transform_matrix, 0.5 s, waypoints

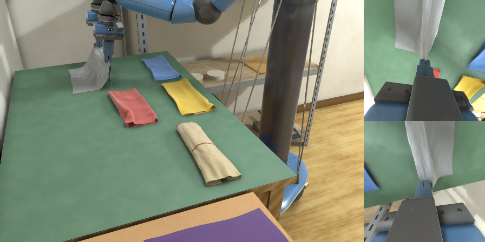R 601 -249 907, 15 1 -99, 99 1 15, 2. L 602 -57 907, 15 0 -99, -99 0 -15, 3. Base. Camera 763 1102 1312, -30 -81 -50, -93 36 -2
right matrix: -0.008 0.988 0.151 0.601 1.000 0.007 0.007 -0.249 0.005 0.151 -0.989 0.907; gripper: 0.002
left matrix: -0.001 -0.989 0.150 0.602 -1.000 0.000 -0.002 -0.057 0.002 -0.150 -0.989 0.907; gripper: 0.003
base: 0.000 0.000 0.000

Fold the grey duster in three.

right matrix: -0.008 0.988 0.152 0.601 1.000 0.007 0.004 -0.250 0.003 0.152 -0.988 0.907; gripper: 0.000
left matrix: 0.000 -0.989 0.149 0.601 -1.000 0.000 -0.001 -0.057 0.001 -0.149 -0.989 0.906; gripper: 0.005
